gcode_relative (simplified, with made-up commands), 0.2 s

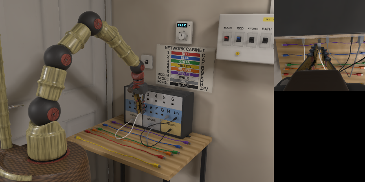R 679 -86 138, 17 0 -98, -8 -100 -1, 13. Camera -710 -880 678, 83 49 -25, 51 -86 1

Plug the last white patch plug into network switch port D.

G91 G1 X4.6 Y-0.9 Z0.3 A0.0 B0.0 C0.0 S0.4
